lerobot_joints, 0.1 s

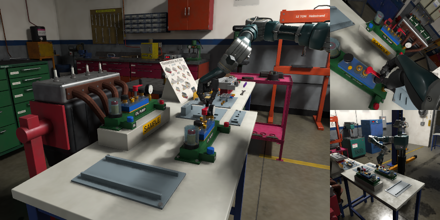R joints 101 38 -110 113 -125 74 -86, 553 -77 154, 0 0 -100, 98 -18 0, 6, tips 15 36 124, 24 56 126, 6 58 126, -10 40 63, -22 39 57. Torso joints 728. Base. Camera 578 869 392, 15 -95 -28, -99 -15 -1
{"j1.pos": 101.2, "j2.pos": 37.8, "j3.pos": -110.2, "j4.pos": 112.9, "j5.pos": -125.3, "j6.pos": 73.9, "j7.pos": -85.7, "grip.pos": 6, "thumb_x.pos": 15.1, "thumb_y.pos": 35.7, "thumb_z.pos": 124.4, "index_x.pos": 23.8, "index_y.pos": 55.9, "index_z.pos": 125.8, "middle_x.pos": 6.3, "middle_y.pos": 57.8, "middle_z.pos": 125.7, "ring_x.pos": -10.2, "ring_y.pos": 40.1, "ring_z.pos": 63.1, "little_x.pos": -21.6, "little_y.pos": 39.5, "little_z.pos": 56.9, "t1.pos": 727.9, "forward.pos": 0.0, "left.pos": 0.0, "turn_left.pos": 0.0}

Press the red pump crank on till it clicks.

{"j1.pos": 101.2, "j2.pos": 37.8, "j3.pos": -110.1, "j4.pos": 113.5, "j5.pos": -125.4, "j6.pos": 74.3, "j7.pos": -85.1, "grip.pos": 0, "thumb_x.pos": 15.2, "thumb_y.pos": 41.7, "thumb_z.pos": 122.8, "index_x.pos": 23.5, "index_y.pos": 53.7, "index_z.pos": 124.6, "middle_x.pos": 5.7, "middle_y.pos": 54.2, "middle_z.pos": 124.1, "ring_x.pos": -10.3, "ring_y.pos": 40.6, "ring_z.pos": 61.5, "little_x.pos": -20.6, "little_y.pos": 40.5, "little_z.pos": 55.1, "t1.pos": 727.9, "forward.pos": 0.0, "left.pos": 0.0, "turn_left.pos": 0.0}
